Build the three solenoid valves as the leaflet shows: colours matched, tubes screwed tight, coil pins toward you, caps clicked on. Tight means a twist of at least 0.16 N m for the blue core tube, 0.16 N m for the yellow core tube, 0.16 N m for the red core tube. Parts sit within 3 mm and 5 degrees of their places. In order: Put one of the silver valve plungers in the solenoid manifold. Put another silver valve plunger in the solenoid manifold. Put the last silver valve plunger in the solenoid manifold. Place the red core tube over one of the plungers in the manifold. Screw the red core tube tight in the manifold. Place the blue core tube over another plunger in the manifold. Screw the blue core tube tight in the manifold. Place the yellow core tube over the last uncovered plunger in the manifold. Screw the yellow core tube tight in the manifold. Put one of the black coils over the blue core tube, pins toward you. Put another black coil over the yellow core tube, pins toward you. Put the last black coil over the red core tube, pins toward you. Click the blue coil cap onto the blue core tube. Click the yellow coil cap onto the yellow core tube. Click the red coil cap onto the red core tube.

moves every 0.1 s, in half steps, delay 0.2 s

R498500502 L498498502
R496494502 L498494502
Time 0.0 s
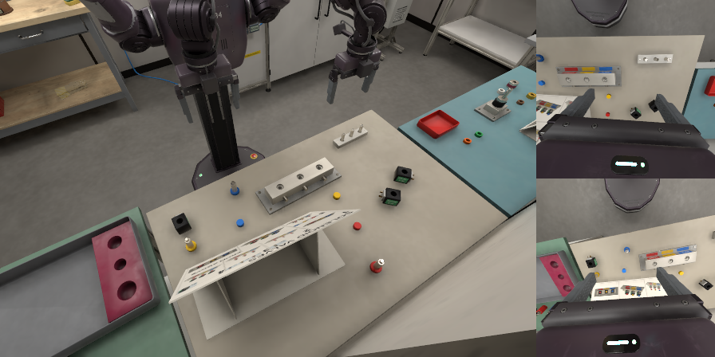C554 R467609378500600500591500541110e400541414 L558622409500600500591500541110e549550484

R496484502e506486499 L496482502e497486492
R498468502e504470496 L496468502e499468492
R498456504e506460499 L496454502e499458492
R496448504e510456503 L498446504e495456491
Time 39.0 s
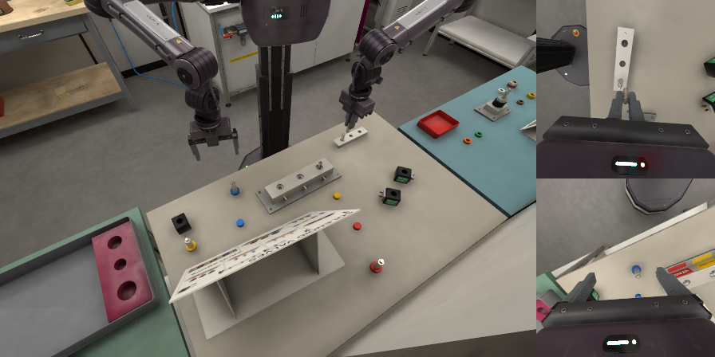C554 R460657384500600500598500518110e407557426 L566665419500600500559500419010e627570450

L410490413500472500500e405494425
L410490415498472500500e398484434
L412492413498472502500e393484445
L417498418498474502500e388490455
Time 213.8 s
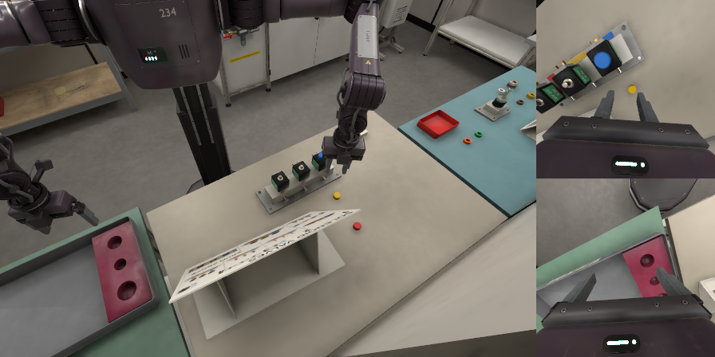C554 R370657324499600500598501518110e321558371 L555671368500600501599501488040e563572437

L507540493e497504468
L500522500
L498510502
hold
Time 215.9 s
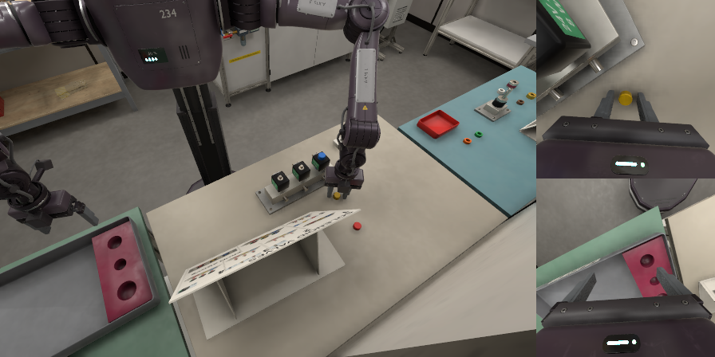C554 R370657324500600500598500518110e321558371 L557692366499600500599501487040e561576425

hold
hold
hold
hold
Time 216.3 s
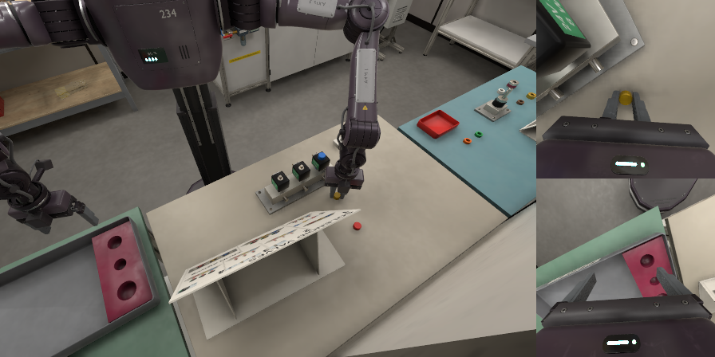C554 R370657324500600500598500518110e321558371 L557692366499600500599501487022e561576425

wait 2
L498480504500500498500
L498458504
L489436505
L481420508
L464416515502498500500
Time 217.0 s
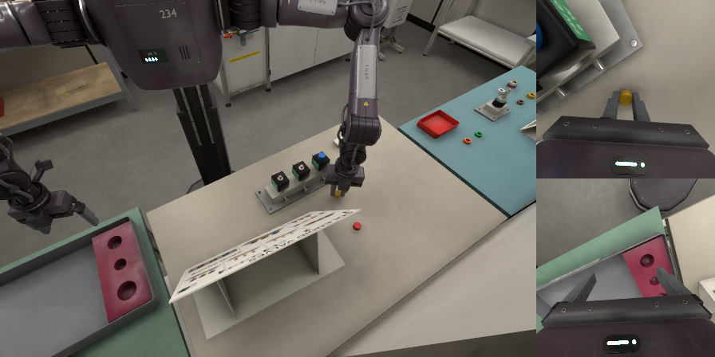C554 R370657324499600500598500518110e321558371 L556683367500600500599500487022e562574430

L446422523502496500500
L423434533500496500500
L408446537500496500500
L410460538502496500500
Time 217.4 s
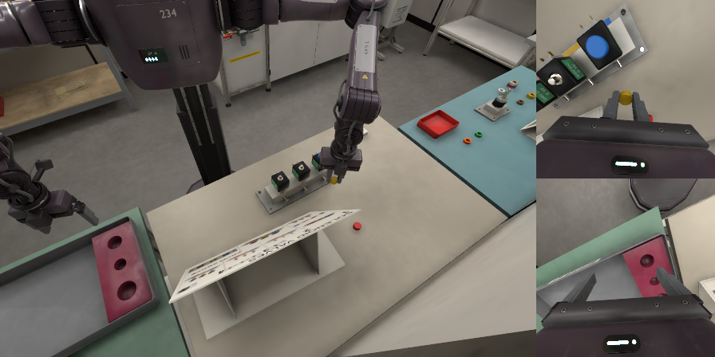C554 R370657324499600500598500518110e321558371 L545666371501600499599499489022e563572438

L420472535
L441490525502498502500
L464502515
L483506508
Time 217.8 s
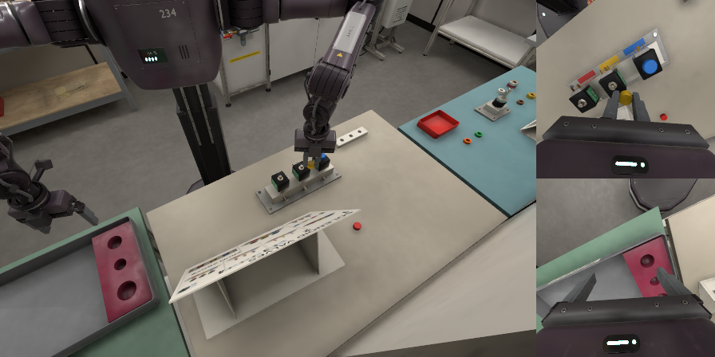C554 R370657324500600500598500518110e321558371 L529660378501600500600499491022e563571439

L496504504e503496492
L500502504e503494494
L500500502
hold
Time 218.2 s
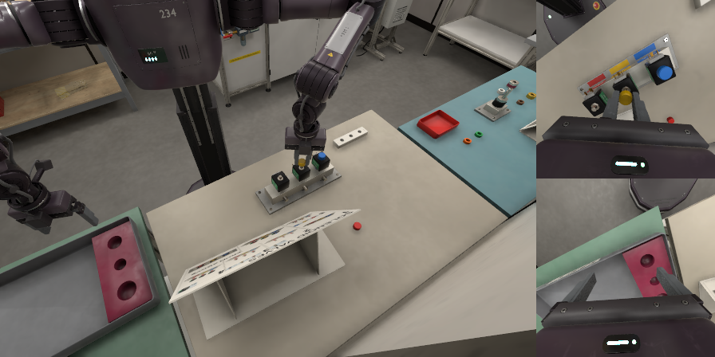C554 R370657324500600500598500518110e321558371 L526661379500600501600500492022e563571438

hold
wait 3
L500502504498500500500
L500504504
L500508504
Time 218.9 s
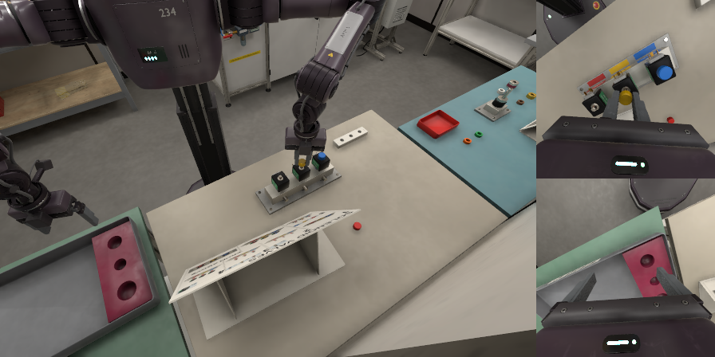C554 R370657324500600500598500518110e321558371 L526661379500600500600500492022e563571438

L500514502
L500516502
L500516502
L500516502
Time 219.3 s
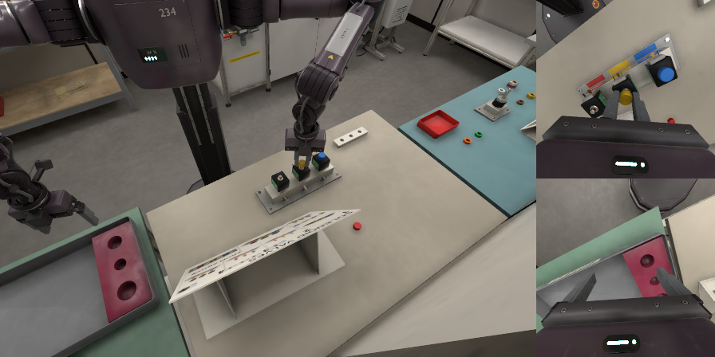C554 R370657324500600500598500518110e321558371 L526664379500600500600500492022e563571438

L500514502
L500510502
hold
hold
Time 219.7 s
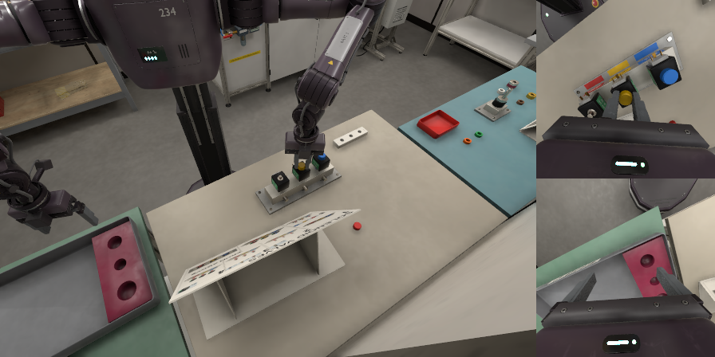C554 R370657325500600500598500518110e321558371 L526666379500600499600500492022e563571438

L500502502
L500498502
L500496502
hold
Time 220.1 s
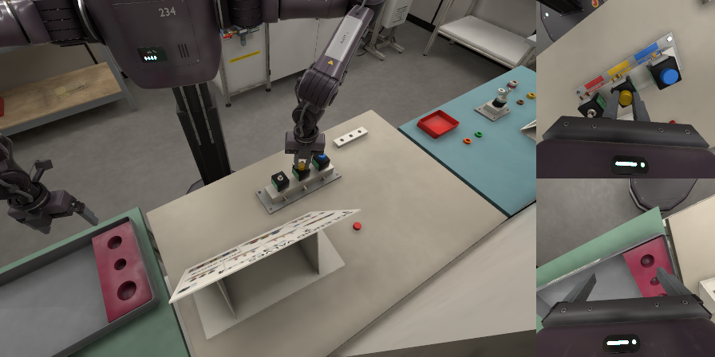C554 R370657324500600500598500518110e321558371 L526666379500600500600500492022e563572438

hold
L500496502500500498518
hold
hold
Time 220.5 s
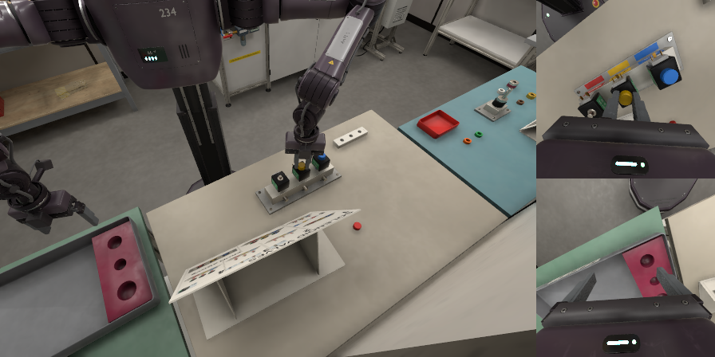C554 R370657324500600500598500518110e321558371 L526666379500600500600500491022e563572438

hold
hold
hold
hold
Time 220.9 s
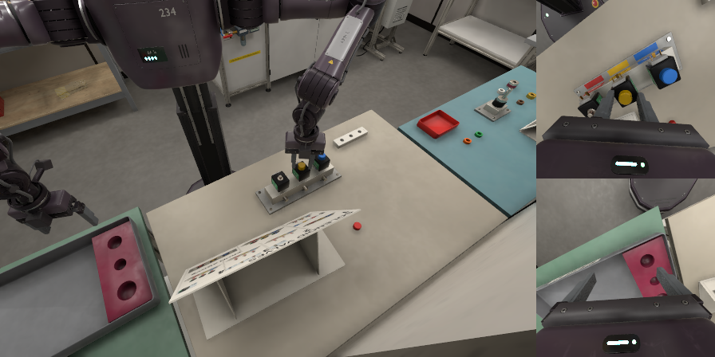C554 R370657324500600500598500518110e321558371 L526666379500600500600500492040e563571438

hold
L498482502
L500464500
L515466487
L531478471
L553498449
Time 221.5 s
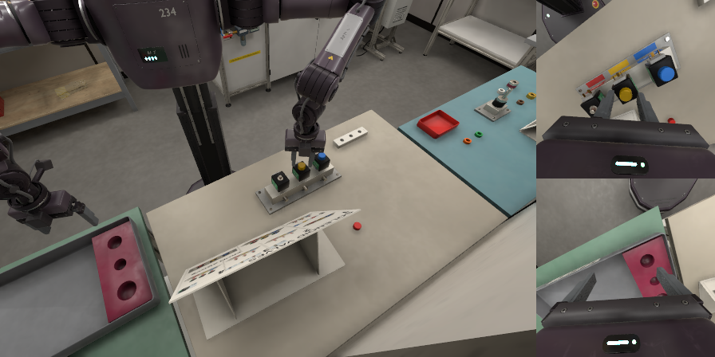C554 R370657324500600500598500518110e321558371 L526661378500600500600500491040e563571439

Re504498496 L571516432e496492453
L578526423
L582526421
L580528425
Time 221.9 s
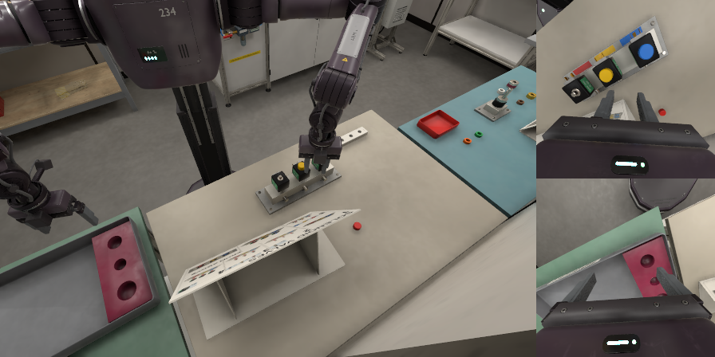C554 R370657324499600500598501518110e321558371 L539662366500600500600500492040e562569430

L578528425
L573532429
L564536436e467512423
L549540452e471516429
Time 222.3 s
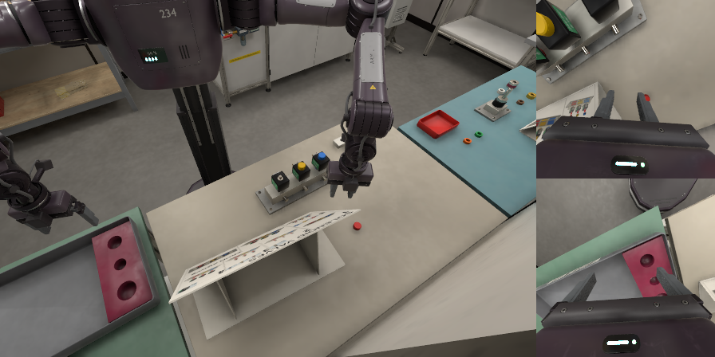C554 R370657324499600500598500518110e321558371 L557669348500600500600500492040e558571414

L533538469
L517528486
L506518497
hold
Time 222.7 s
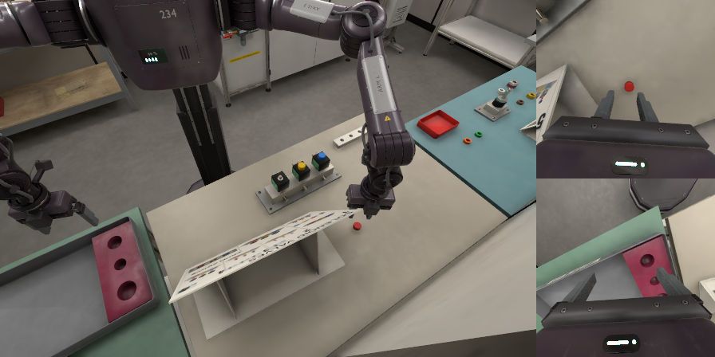C554 R370657324499600500598500518110e321558372 L567677338500600500600500491040e553574403

L498502504
L498500502
hold
hold
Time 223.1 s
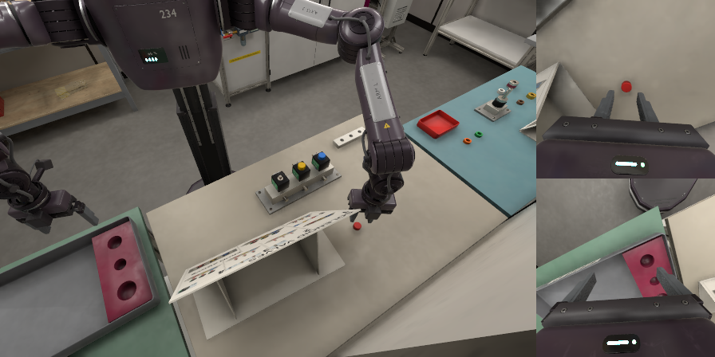C554 R370657324500600500598500518110e321558371 L568679338500600500600500491040e553575403

hold
hold
hold
L500498504
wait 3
